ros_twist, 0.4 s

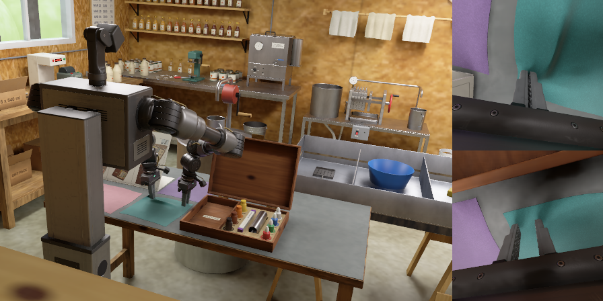R 457 -181 21, 1 10 -99, -100 3 -1, 25. L 467 0 15, 0 -10 -99, -100 3 0, 2. Base. Camera -1246 -895 924, 90 28 -32, 31 -95 6

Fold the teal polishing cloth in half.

right_twist: {linear: {x: -0.012, y: 0.004, z: 0.007}, angular: {x: 0.00, y: 0.00, z: 0.00}}
right_gripper: {position: 0.044}
left_twist: {linear: {x: 0.000, y: 0.000, z: 0.000}, angular: {x: 0.00, y: 0.00, z: 0.00}}
left_gripper: {position: 0.001}
cmd_vel: {linear: {x: 0.000, y: 0.000}, angular: {z: 0.000}}
